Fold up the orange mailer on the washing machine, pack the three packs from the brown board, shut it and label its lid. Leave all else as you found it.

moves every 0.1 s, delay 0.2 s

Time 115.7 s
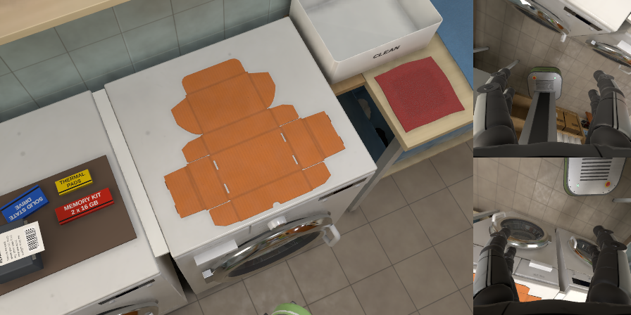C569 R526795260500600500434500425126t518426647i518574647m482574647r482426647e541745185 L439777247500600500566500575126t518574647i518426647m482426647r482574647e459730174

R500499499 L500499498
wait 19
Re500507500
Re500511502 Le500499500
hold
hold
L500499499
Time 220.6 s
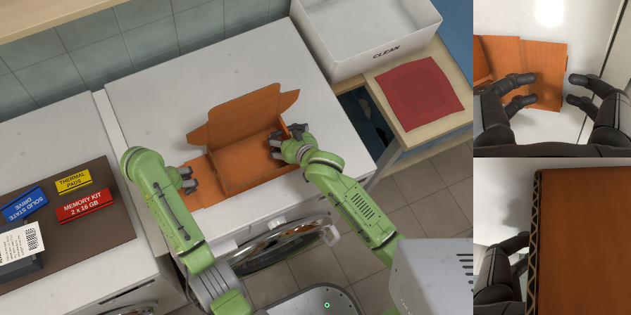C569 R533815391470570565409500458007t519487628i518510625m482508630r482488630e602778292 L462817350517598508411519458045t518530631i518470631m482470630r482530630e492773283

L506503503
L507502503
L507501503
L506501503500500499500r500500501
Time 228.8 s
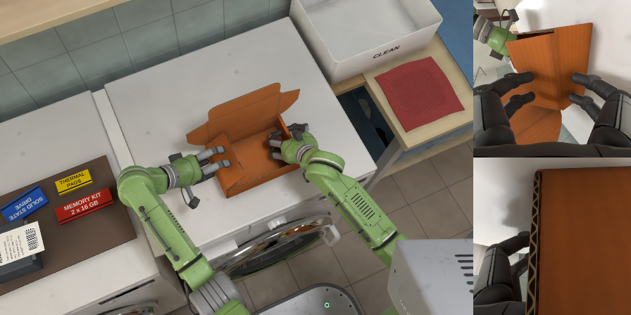C569 R533815391469570565409500458007t519487628i518510625m482508630r482487630e603776292 L490800365569557545440579491052t518535634i518466634m482465635r482535635e493776277

L506506503491496518500i500497502
L504506503492496518500
L504507503492496517500
L504506503492496517500
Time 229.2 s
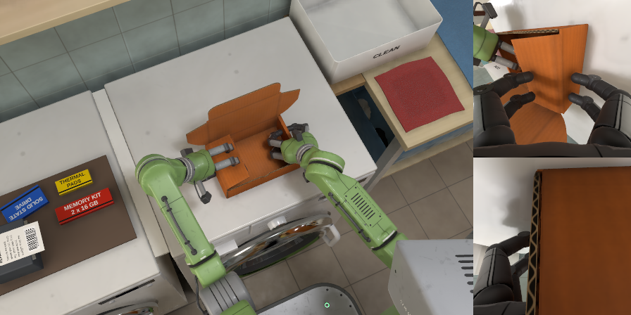C569 R533815391470570565409500458007t519487628i518510625m482508630r482487630e602776292 L493803366551576541424562480054t518535634i518465635m482465635r482535635e498776277

L503505503494497514500
L502503502496498510500i500501500
hold
hold
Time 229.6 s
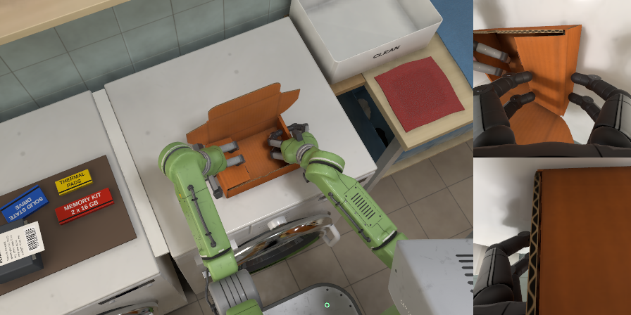C569 R533815391470570565409500458007t519487628i518510625m482508630r482487630e602776292 L493805367532588535414543471056t518535634i518463635m482465635r482535635e502776279

hold
L500503501500499503500t500496496m500505496r500495496
L500505502500498507500
L500507502501496512500
L499508502501495516500m500504499r500496499
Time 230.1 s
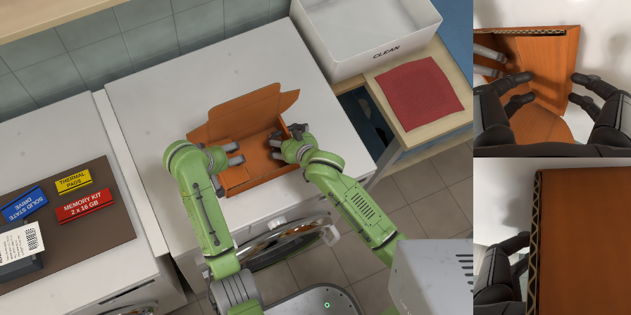C569 R533815391470570565409500458007t519487628i518510625m482508630r482487630e602776292 L493805367528590534413539469055t518534634i518463635m482466634r482534634e503776279

L499509503501495518500t500499500m500505499r500495499
L499509503501495518500m500505500r500495500
L498509503501495517500t500498500m500505500r500495500
L498509502502496516500t500498500m500505500r500501500
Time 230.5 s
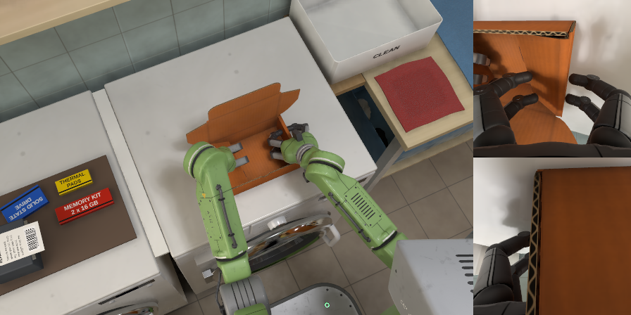C569 R533815391470570565409500458007t519487628i518510625m482508630r482487630e602776292 L492808367508593536409521464051t518531631i518463635m482472631r482529631e508778277

L498507502503497512500t500494500m500505500r500501500
L498505502504498508500t500494500m500505500
L497504503504499505500m500505500
R503516500 L497504502505500503500t500502499i500503499m500501499r500498499
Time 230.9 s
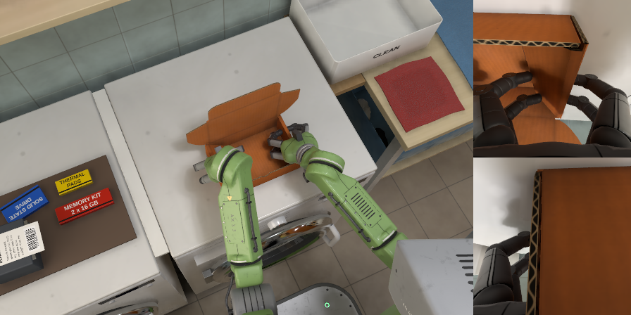C569 R533815391470570565409500458007t519487628i518510625m482508630r482487630e602776292 L491811368485591538409502459048t518528631i518463635m482477631r482527631e512781273

L497504502505500502500t500501499i500507499m500504498r500495498
L496504502505500502500t500499499i500509498m500506497r500492497
L496503503505500502500t500498499i500507499m500505498r500495498
L497503502505500503500t500498500i500505498m500505499
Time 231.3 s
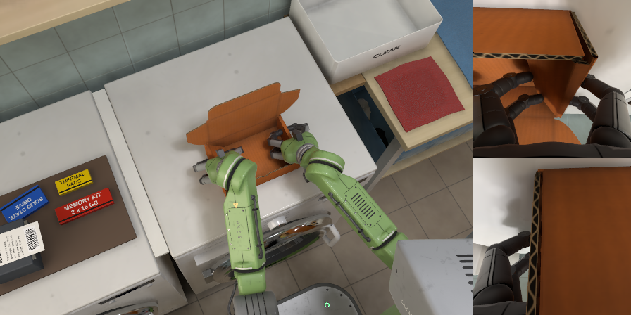C569 R534815391470570565409500458007t519487628i518510625m482508630r482487630e602776292 L490812369480588544409500459045t518526630i518465635m482479630r482526630e513783270

L497502502504500502500t500498500i500504498m500504499r500497500
L498502501502500501500t500497499i500505496m500505498r500496499
Lt500496499i500506496m500506498r500495499
Lt500495499i500507495m500509498r500493499
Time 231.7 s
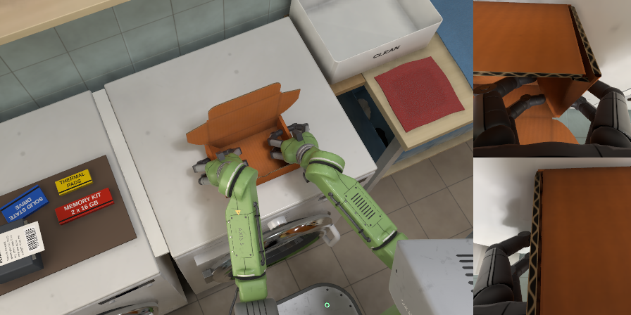C569 R534815391470570565409500458007t519487628i518510625m482508630r482487630e602776292 L489813369477584550409500459037t518524630i518471633m482483629r482521628e514785266

R500501501500500500500
Lt500497500i500504498m500508498r500494499
Ri500499500 Lm500507497r500494498
hold
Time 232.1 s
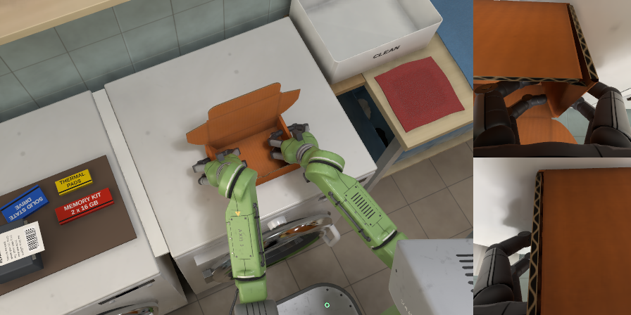C569 R534815390471572562409500458007t519487628i518510625m482508630r482487630e602776293 L488813369477583550409500459026t518519629i518477628m482485629r482518629e514785266

hold
R501507497507501503500i500501500m500489493e507499491 L500500498502500501500e501494494
R502514497510502504500t500501499i500502501m500490494r500509494 L499501498503500502500
R503516497508501503500m500491494r500509495 L499503498504500502500
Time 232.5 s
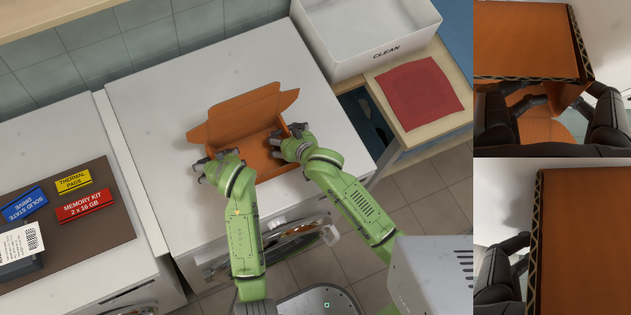C569 R533815391470571564409499458007t519487628i518510626m482508630r482487630e602776292 L488813370477583550409500459023t518518629i518479628m482486630r482518629e514785266

Rt500501500i500502501m500491495r500508495 L499506500503500502500
Rt500501500i500502501m500492495 L498507501503500502500
Rt499500500r500507496 L498507500503500501500
L498506499502500501500
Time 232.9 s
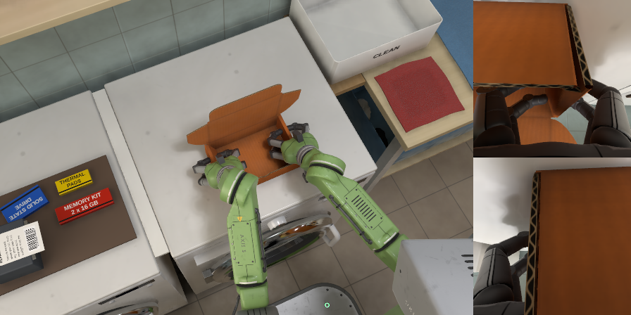C569 R533814391469568567409499458009t519486628i518511626m482508630r482487630e603775291 L488813369475580555409500459023t518518629i518479628m482486629r482518629e515784262

hold
hold
Rt501500500m500493496 L498505499500499501500t500497499i500504499m500509496r500493497
Rr500507496 Lt500492496i500511495m500516491r500485492
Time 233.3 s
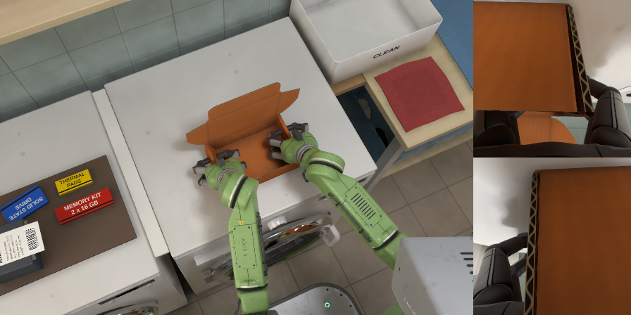C569 R533814391469569566409499458011t518485628i518513627m482508630r482487630e603775292 L488813370474578558409500459024t518518629i518478628m482486629r482518629e515785260

Ri500501501 Lt500490495i500515493m500520488r500482490
R504516498508502502500 L497505498500500500500t500490495i500516493r500481490
Ri500501500 Li500516492m500521487r500481489
L498504498500500501500t500491495i500514493r500481489
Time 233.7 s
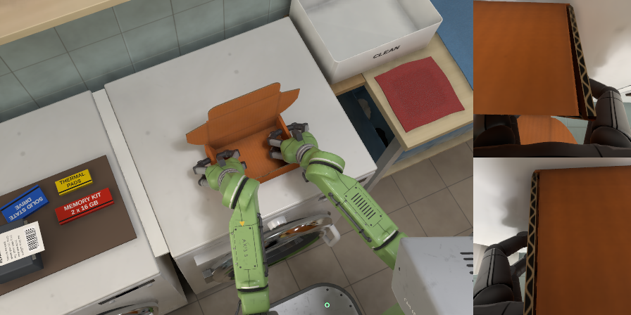C569 R533814391469569566409499458012t519485628i518513627m482508630r482487630e603775292 L488813370474577558409500458022t518517628i518479627m482486629r482517628e515785260

Li500508497m500518489
Lt500495497i500502500m500515491r500485491
L501503500
Li500503499
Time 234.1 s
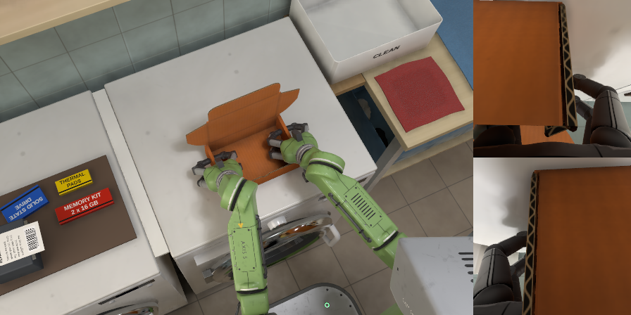C569 R533814391469569566409499458013t519485628i518514627m482508630r482487630e603775292 L487814369473576559409500458006t518512626i518490623m482491627r482513627e515785259

L501503500500500500500t500496498i500502499m500514492r500487492
L501503500501500500500t500498499i500500501m500511494r500489494
L501504500503500501500t500499500i500498501m500510495r500491495
L501505499505499502500t500500501i500497502m500508496r500492496
L501506499506499503500t500501501i500497501r500493496
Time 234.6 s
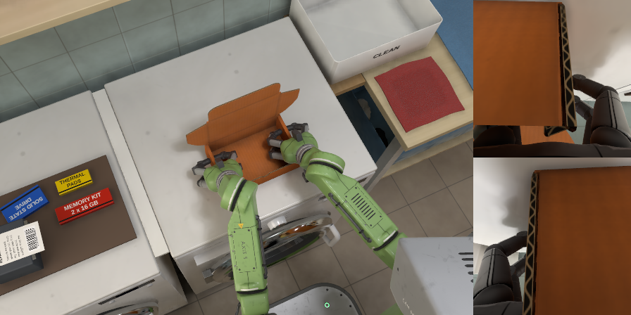C569 R533814391468569566409499458013t519485628i518514627m482508630r482487630e603775292 L487814369473576559409500458006t518512626i518490623m482491627r482513627e515785258

L501506499506499503500i500496502m500507497r500493497
L501507498506499503500m500506497r500494497
L501508498505500502500
L501511498503500502500
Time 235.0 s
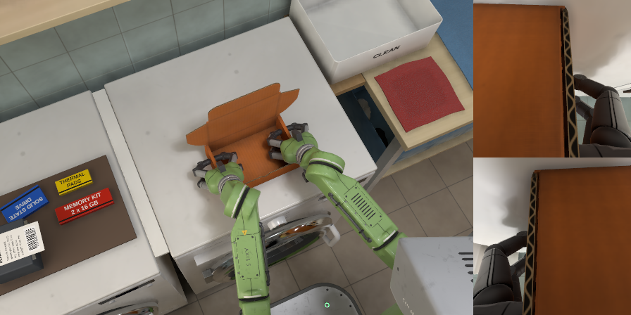C569 R533814391468569566409499458013t519485628i518514627m482508630r482487630e603775292 L487814369470570565409500458010t518513627i518487625m482491627r482513627e516786254

R504517499 L501514498i500499500m500506496r500495497
L501516498
L500517498503500502500
L500517498
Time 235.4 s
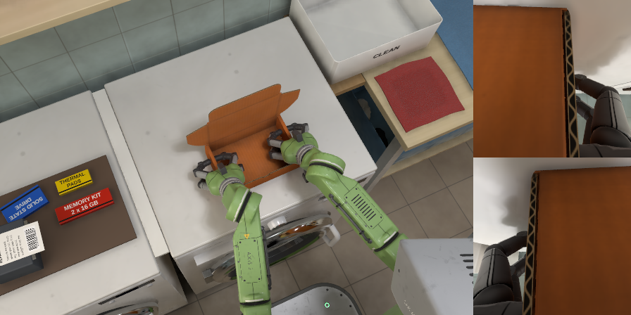C569 R533814391468568566409499458013t519485628i518514627m482508630r482487630e603775291 L487814369469568567409500458013t518514627i518485626m482491628r482513627e516786253

L500517498r500494498
hold
hold
Lm500505497
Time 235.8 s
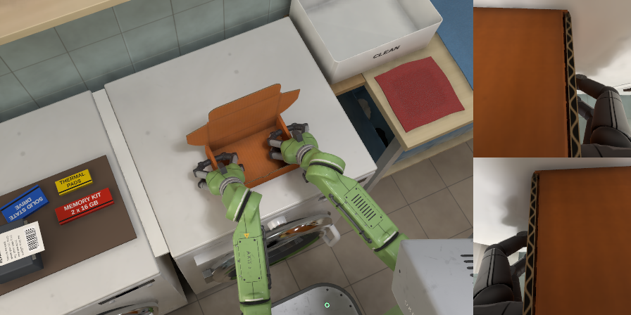C569 R533814391468568566409499458013t519485628i518514627m482508630r482487630e603775292 L487814369469568566409500458014t518514627i518484626m482492627r482514627e516786253

R504516499507502502500m500496498r500504498 L500516498504499502500m500503499r500497499
R504514499506502502500m500499500r500501500 L500514498503499502500t500499500m500501500r500499500
R503511500504502501500t500499500i500501500m500501500r500499500 L499511498501500501500t500501500i500499500m500499500r500501500
R503507500503501500500t500498500i500502500m500502500r500498500 L499507498500500500500t500502500i500498500m500498500r500502500
R503503500502501500500t500497500i500503500m500502499r500498499 L499502499500499500500t500503500i500497500m500497500r500502500
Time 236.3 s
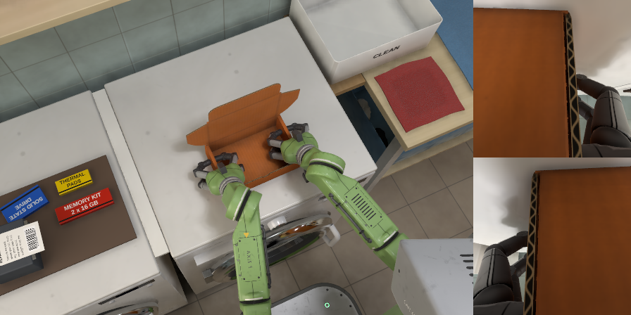C569 R533814391469569566409499458013t519485628i518514627m482508631r482487631e603775292 L487815369469569565409500458014t518514628i518484626m482492628r482514627e516786254

R502498500500500499500t500496500i500504500m500503499r500497499 L499496499499499500500t500503500i500496500m500497500r500503500
R501493500498500499500t500492501i500510502m500513500r500491500 L499491499498499499500t500508501i500492502m500487501r500508501
R500488500497500498500t500493502m500517500r500491501 L499488499496500498500t500507502i500492503m500487502r500507502
R500486499495500497500i500507503m500512500 L500486500494500497500i500495504r500506503
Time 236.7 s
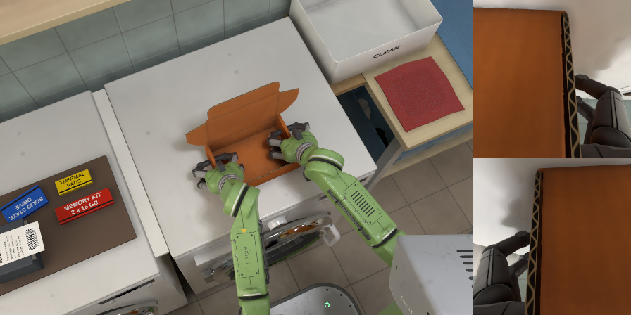C569 R534815391471572563409500458018t519482628i518516627m482511630r482485630e602774293 L487815369471573562409500457019t518517628i518482626m482489628r482516627e516786256

R500485499493499497500i500502502r500496500 L500485500492500497500t500503502m500494502r500504503
R500483500491500497500i500501501 L500484500491500496500
R500482500490500496500 L500481501491500496500
R500479500490500495500 L500479500490500495500
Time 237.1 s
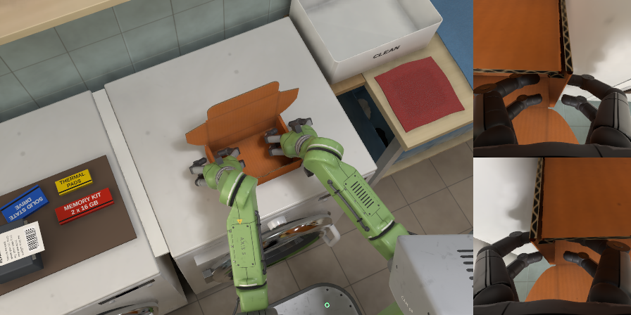C569 R534809391473577557409500458034t519475630i518525630m482525630r482476631e599772296 L487810369474579555410500457033t518524630i518475630m482477630r482523630e515784262

R501476500490500495500 L500476500489500495500
R500477499491500496500 L500478500490500496500
R500483499492500496500 L500483500493500497500
R501490499 L500490499496500498500
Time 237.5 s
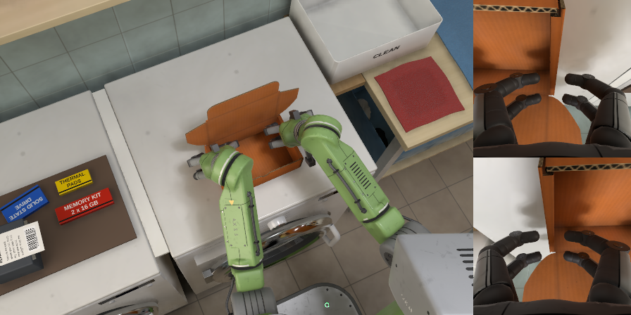C569 R534801391478586546409500458034t519475630i518525630m482525630r482475630e594766303 L487801369480588543410500457034t518525631i518475630m482475631r482524631e512778273

R501495499498500499500 L500495499498500499500
hold
hold
hold
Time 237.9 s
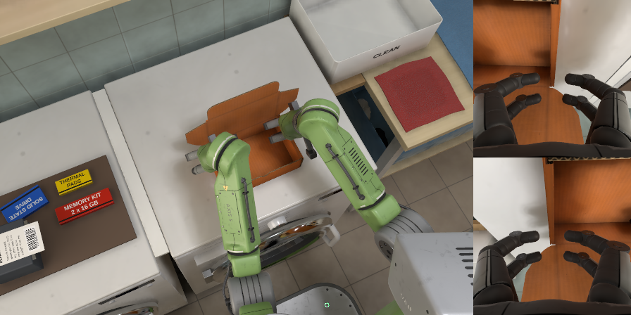C569 R534797391482590539409500458034t519475630i518525630m482525630r482475630e591761307 L486797369482591537410500457034t518525631i518475630m482475631r482525631e511775278

hold
hold
L500500498
R500500498
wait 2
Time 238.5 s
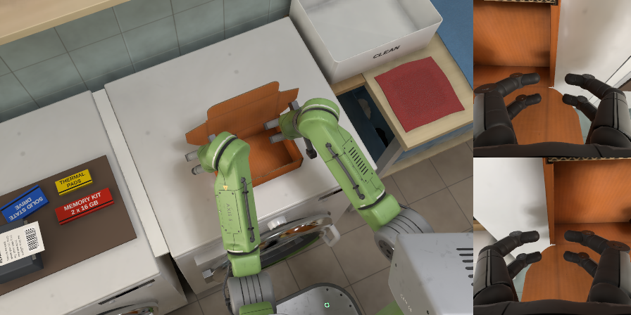C569 R534797391482590539409500458034t519475630i518525630m482525630r482475630e591761307 L486797369482591537410500457034t518525631i518475630m482475631r482525631e511775278

hold
R508497496497499500500 L498496491499500500500
R516494493494499500500 L495492482497499501500
R527490488490499499500 L491487471495499502500
R536488485487498499500 L488484464494498502500
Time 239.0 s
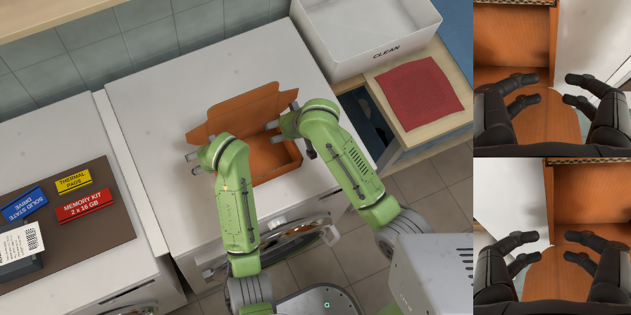C569 R535796390482591538410499457034t519475630i518525630m482525630r482475630e591761307 L486796367483592536410500457034t518525631i518475630m482475631r482525631e511775278

R542489484486498499500 L482482461493498502500e496496492
R544491485488499498500 L476482463491498503500
R544493486490499498500e511500499 L471483466489498503500
R542495487491499498500 L467484469489498504500
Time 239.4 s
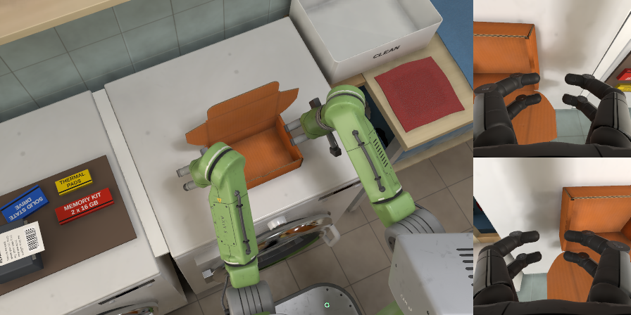C569 R548792384482596522411493456034t519475630i518525630m482525630r482475630e596757306 L481790354479593529411494456034t518525631i518475630m482475631r482525631e510773273

R534497490493500498500 L465484470489498504500
R524498492495500498500 L467485471489498504500
R513499495 L474487477491498503500
R505499498e500505504 L482491484494498502500
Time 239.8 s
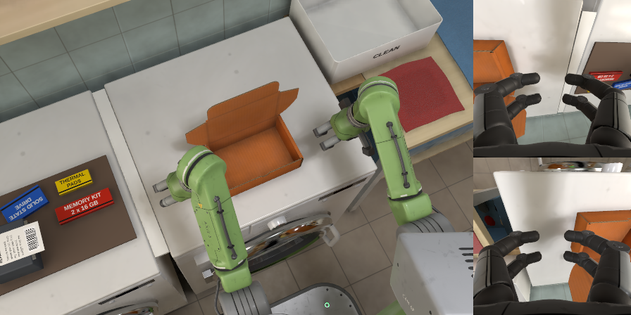C569 R565790379483598511411490456034t519475630i518525630m482525630r482475630e600756305 L468784340474596514412483455034t518525631i518475630m482475631r482525631e507767272

L491496491
L497499497
L500499499
hold
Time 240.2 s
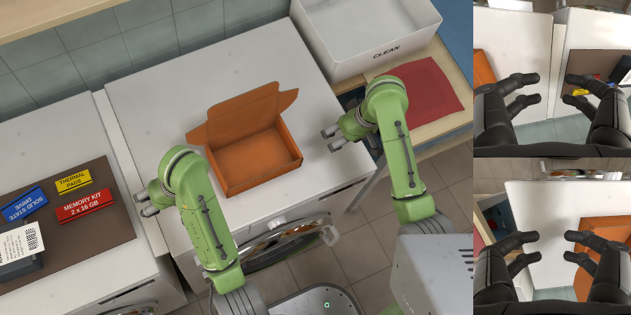C569 R568790378484598509411490456034t519475630i518525630m482525630r482475630e601756305 L460780333472596505414477455034t518525631i518475630m482475631r482525631e505761271

hold
hold
hold
Lt500502502i500498503m500498502r500502502
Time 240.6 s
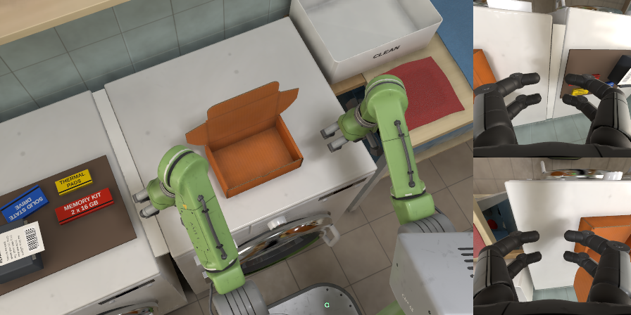C569 R568790378485598508411490456034t519475630i518525630m482525630r482475630e601756305 L459780333471596505414477455034t518525631i518475630m482475631r482525631e505761271

Lt500511510i500488511m500487510r500513510
Lt500529517i500470517m500470517r500530517
Lt500539514i500463514m500462514r500538514
Lt500536506i500467507m500467507r500533507
Lt500522500i500478500m500478500r500522500
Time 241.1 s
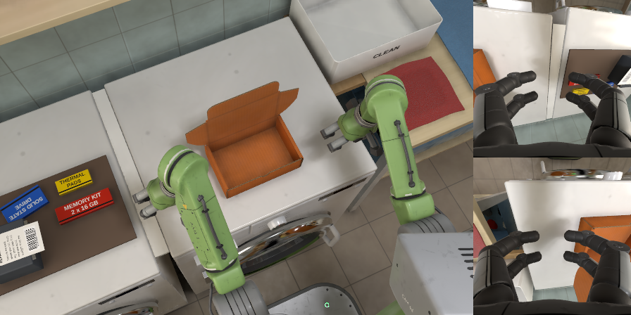C569 R568790379485598508411490456034t519475630i518525630m482525630r482475630e601756305 L459780333471596505414477455057t518536641i518463641m482463640r482537641e505761271

Lt500511499i500488499m500488499r500512499
Lt500504499
hold
B500503497
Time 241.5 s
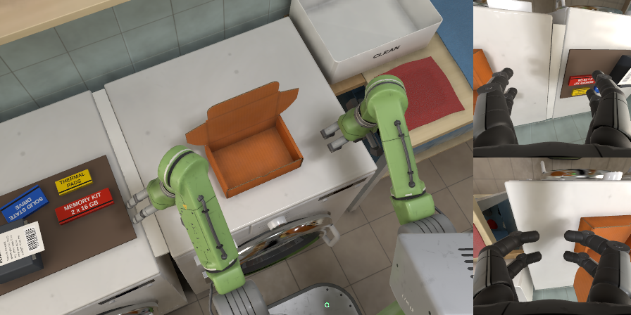C569 R568790378485598508411490456034t519475630i518525630m482525630r482475630e601756305 L459780333471596505414477455126t518573647i518428647m482428647r482572647e505761271

B498512488
B497525475
L497500497500500500500 B496539463
B496549454
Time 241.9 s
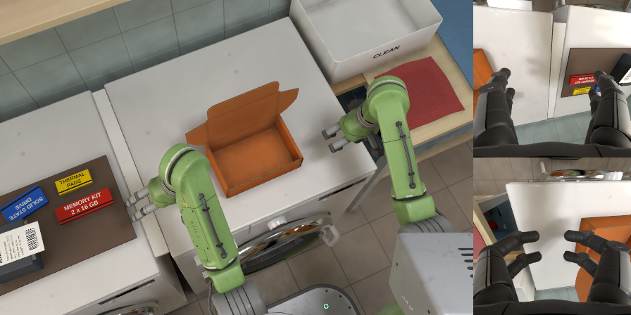C569 R570790378484598508410489458034t519475630i518525630m482525630r482475630e600756304 L460780334471596505413476457126t518574646i518426647m482426647r482574647e504761270

L495501497 B495556447
B495559443
B495559444
B496555447
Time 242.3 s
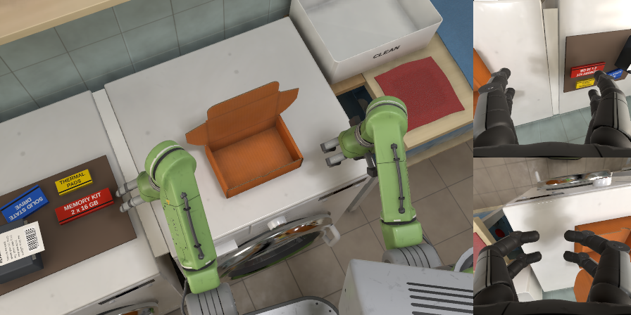C569 R568790366486598511405490471034t519475630i518525630m482525630r482475630e590756290 L453780338472596509408477469126t518574646i518426647m482426647r482574647e491761270

B496547454
B496536464
B497524476
B499511489
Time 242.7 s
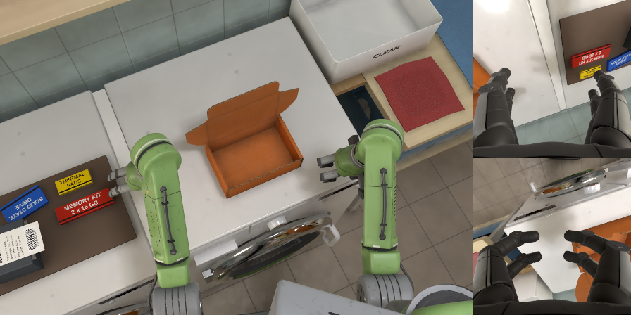C569 R565790355488598513402490485034t519475630i518525630m482525630r482475630e576756276 L447780344474596513404477483126t518574646i518426647m482426647r482574647e475761271

hold
hold
hold
hold
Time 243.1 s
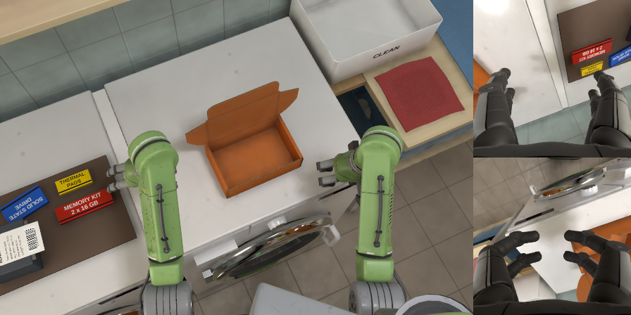C569 R565790353488598513401490488034t519475630i518525630m482525630r482475630e572756273 L447780346474596514404476486126t518574646i518426647m482426647r482574647e470761272

R497499498500500500500
R498499498
hold
hold
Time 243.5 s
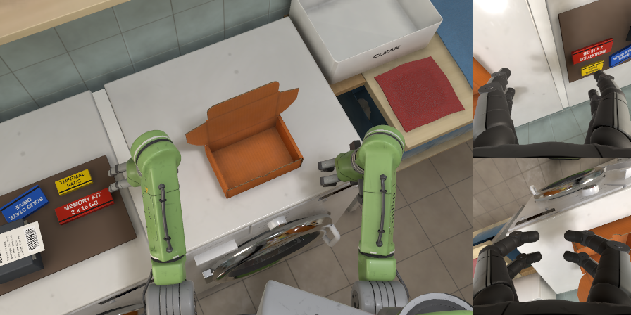C569 R565790353488598513401490488034t519475630i518525630m482525630r482475630e572756273 L448780346474596514404476486126t518574646i518426647m482426647r482574647e470761272

hold
L493500499500499499500t500499500i500501500m500501500r500499500
L483502498500497498500
Re500501501 L471504497499495497500e490495501
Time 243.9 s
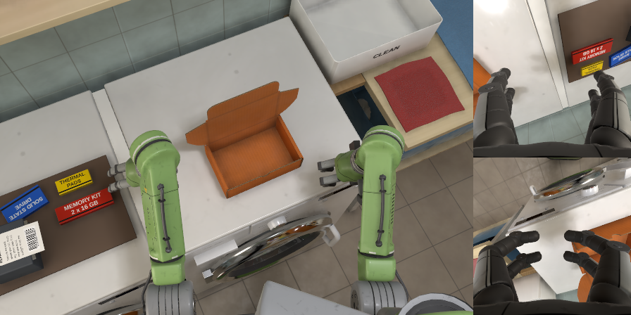C569 R566790353488598513401489488034t519475630i518525630m482525630r482475630e572756273 L447780346474596514404476486126t518574646i518426647m482426647r482574647e470761272

L461506496499493496500
L452506496499491496500
L448507496499490495500
L446507496499490495500
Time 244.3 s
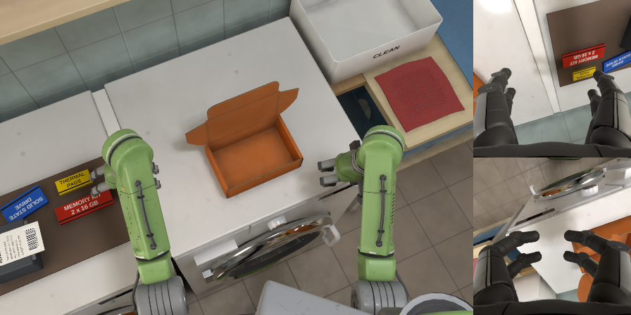C569 R565790353488598513401490488034t519475630i518525630m482525630r482475630e572756273 L434782345479597511404481478126t518573646i518427647m482427647r482573647e466759273

L445507495499490496500
L445507495499490496500
L446507495499490495500
L446507496499490495500
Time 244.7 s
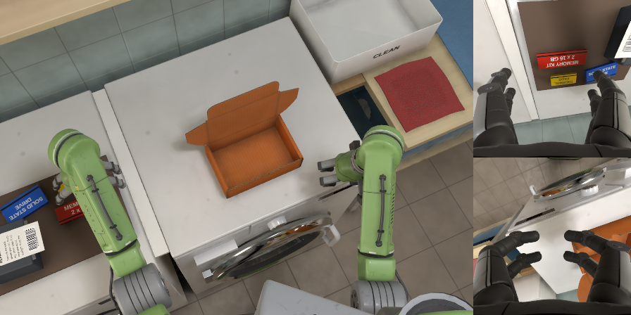C569 R565790353488598513401489488034t519475630i518525630m482525630r482475630e572757273 L412785343485599506407488465126t518573646i518427647m482427647r482573647e456757278

L446507496499490496500
L445506496499490496500
L447506496499491496500
L451506496500491496500
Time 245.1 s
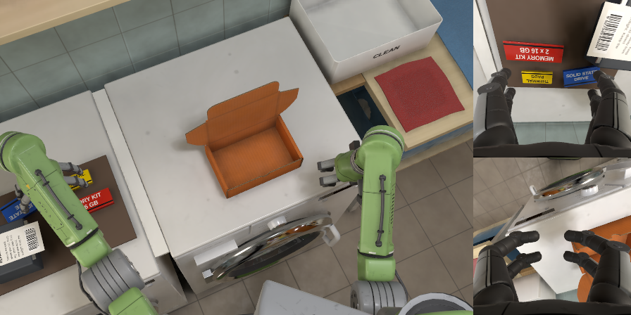C569 R565790353488598513401490488034t519475630i518525630m482525630r482475630e572757273 L389789341492600502412494452126t518573646i518427647m482427647r482573647e442753283

L457505496500492497500
L467503497500494498500
L478501498500496499500
L490500499
